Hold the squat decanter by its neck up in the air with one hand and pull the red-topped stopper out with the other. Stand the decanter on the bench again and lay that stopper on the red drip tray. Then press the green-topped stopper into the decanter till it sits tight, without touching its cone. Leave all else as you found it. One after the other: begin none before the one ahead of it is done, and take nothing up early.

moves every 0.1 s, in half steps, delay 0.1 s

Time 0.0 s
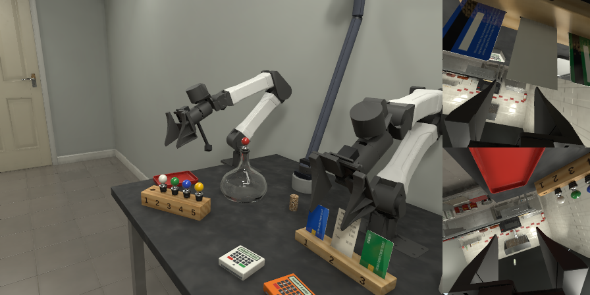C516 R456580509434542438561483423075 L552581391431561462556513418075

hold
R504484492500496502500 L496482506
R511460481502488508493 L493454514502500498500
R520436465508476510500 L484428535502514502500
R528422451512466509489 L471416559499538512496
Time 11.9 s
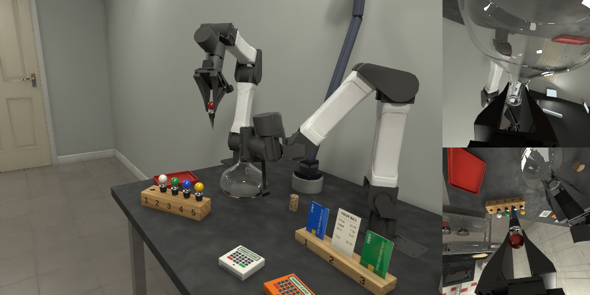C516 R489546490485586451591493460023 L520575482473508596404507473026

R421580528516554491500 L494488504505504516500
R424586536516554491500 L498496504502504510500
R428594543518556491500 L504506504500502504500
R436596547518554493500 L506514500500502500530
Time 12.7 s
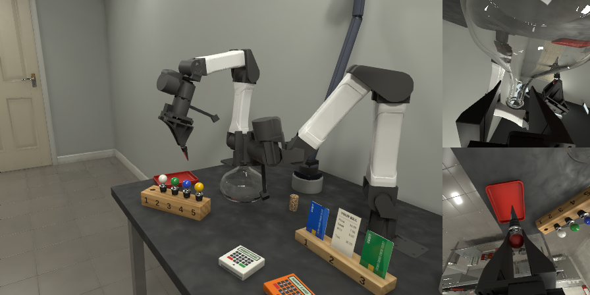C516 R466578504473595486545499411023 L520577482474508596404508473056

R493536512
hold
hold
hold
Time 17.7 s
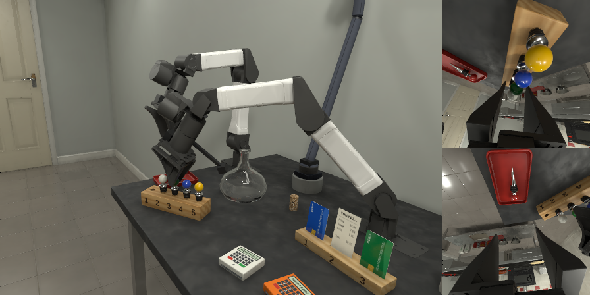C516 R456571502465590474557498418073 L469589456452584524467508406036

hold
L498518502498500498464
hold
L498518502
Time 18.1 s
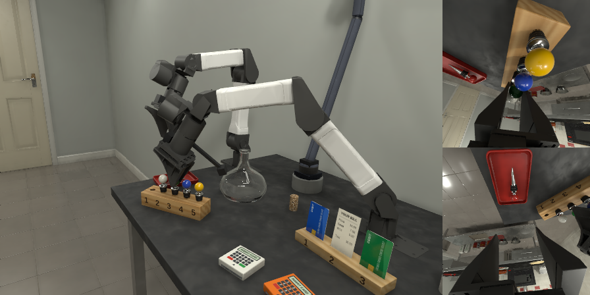C516 R456571502465590474557498418073 L469590456452584524467508406024

hold
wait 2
L498500502
L498478500
L496452498500498500500
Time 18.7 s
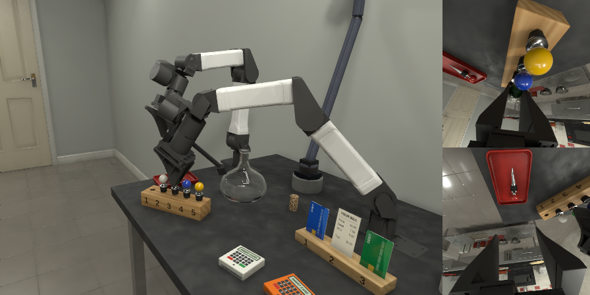C516 R456571502465590474557498418073 L469589455453585524467508406023

L496428500
L510410510
L529402515
L565408529498500498500
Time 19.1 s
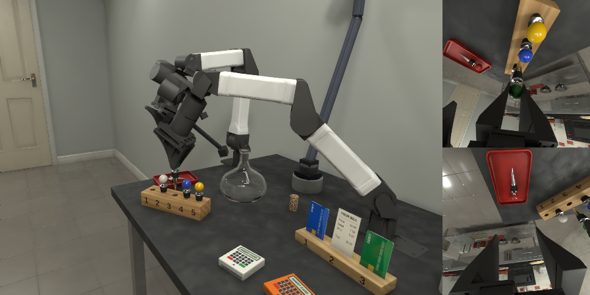C516 R456571502465590474557498418073 L470574456452584524467508406023

L594420542
L616428551
L622420550
L622418548
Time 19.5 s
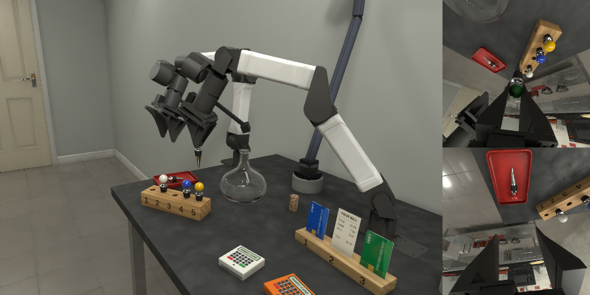C516 R456571502465590474557498418073 L488562465455586524466508406023

L622426544500496506500
L620446542
L608462539
L587480528
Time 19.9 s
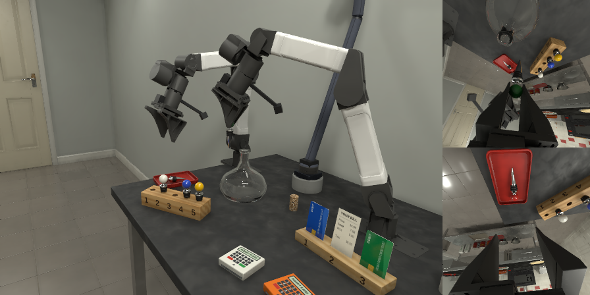C516 R456571502465590474557498418073 L510551475454585524467508406023

L561486517500498504500
L536488508
L514486501
hold
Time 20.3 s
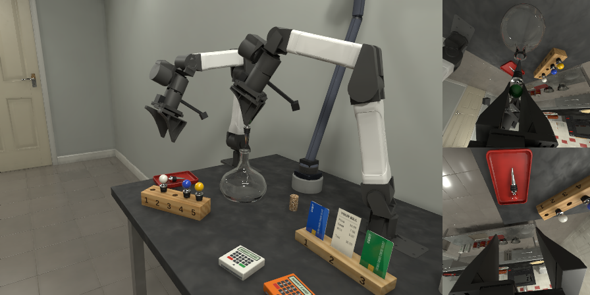C516 R456571502465590474557498418073 L521550479454586523467508406023

hold
L494498498504498506500
L488510501
L488526503506498506500
L490534500
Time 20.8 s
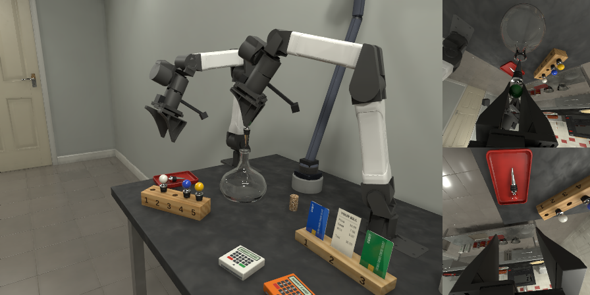C516 R456571502465590474557498418073 L520552479454586523467508406023

L494538500
L494536502
L494528502504500506500
L498526502502500504500
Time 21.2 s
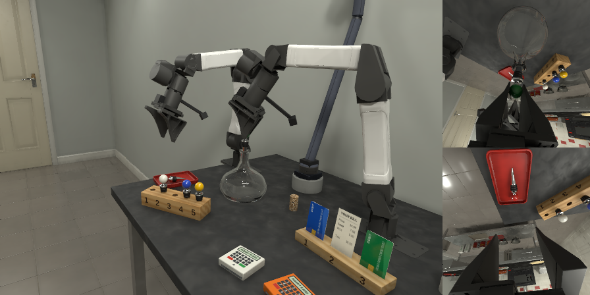C516 R456571502465590474557498418073 L519562480454586523468508406023

L518548491495500488500
L539578478487500473500
L568604463476502455500
L594630448465500438500
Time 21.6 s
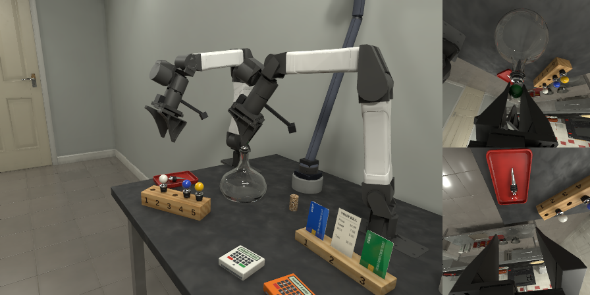C516 R456571502465590474557498418073 L520567480454586523467508406023

L600634445463500434500
L590626448465500440500
L560592465476500457500
L527550483489500478500
L504510498500500498500
L484474511511500514500
L481466513511500518500
L482470511
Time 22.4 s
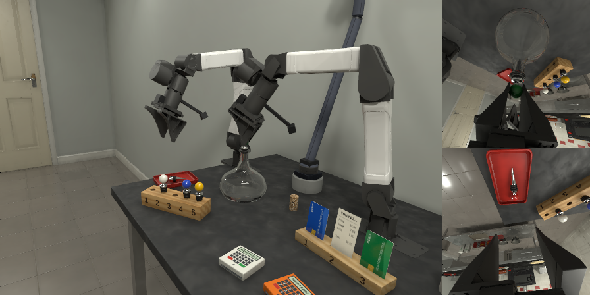C516 R456571502465590474557498418073 L519566480453585524468509406023

L492486502504500508500
L500500500500500502500
L500502500
L500502498500500502500
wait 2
L500502500500500500521
hold
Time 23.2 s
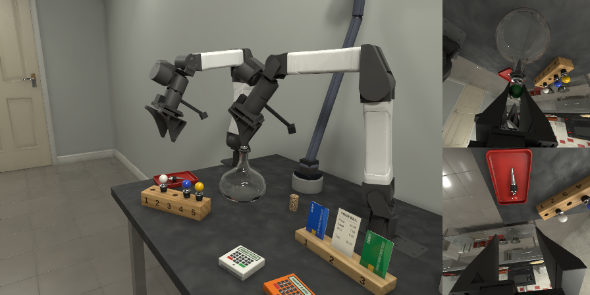C516 R456571502465590474557498418073 L519566480453585525468509406023

L500502500
hold
L508490498
L520468491498500502500
L537442480498500502515
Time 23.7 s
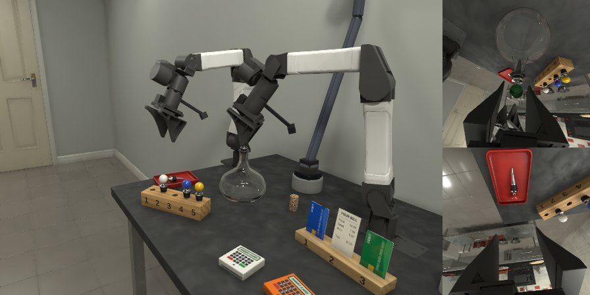C516 R456571502465590474557498418073 L519566480453585525468509406044

L555416475
L567410471502498504521
L573422469
L569440471502498502505
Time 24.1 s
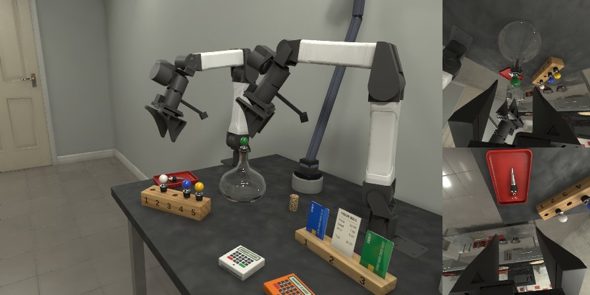C516 R456571502465590474557498418073 L528555476454585524467508406070

L555456475
L535468482
L520480489
L510486494500498504500
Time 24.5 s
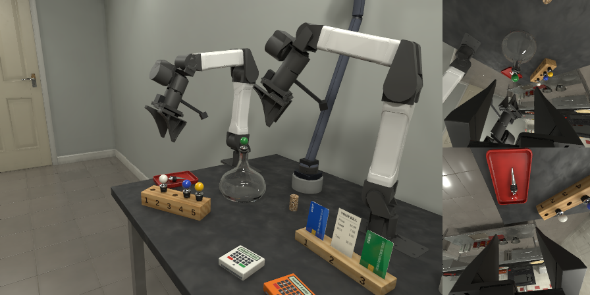C516 R456571502465590474557498418073 L539548472454585524467509406075

hold
hold
hold
hold
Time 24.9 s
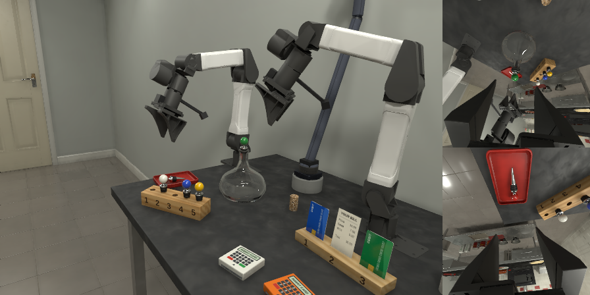C516 R456571502465590474557498418073 L539547472453585524467509406075

hold
hold
hold
hold
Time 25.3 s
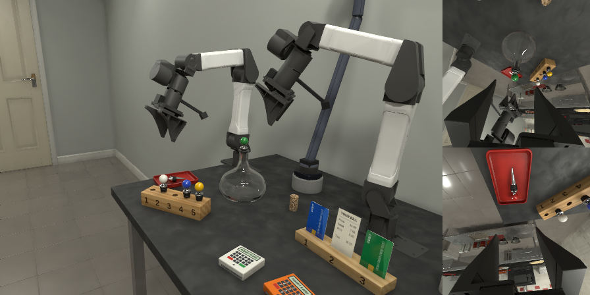C516 R456571502465590474557498418073 L539547472453585524467509406075

hold
hold
hold
hold
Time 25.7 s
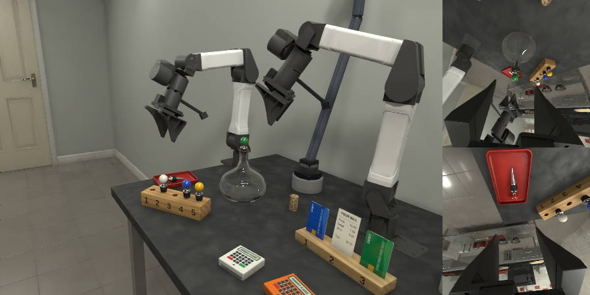C516 R456571502465590474557498418073 L539547472453585524467509406075

done
